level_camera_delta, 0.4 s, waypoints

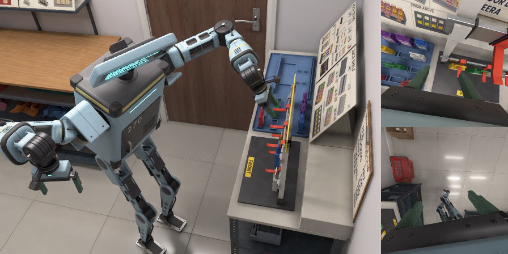R -528 1013 772, -1 100 0, -100 -1 1, 110. L 259 1216 1305, 49 86 -14, -27 0 -96, 70. Base. Camera 1448, -7 70 71, 100 10 0

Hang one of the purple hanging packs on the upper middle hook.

R500500500500500500500 L578538626501501501500 B500500500
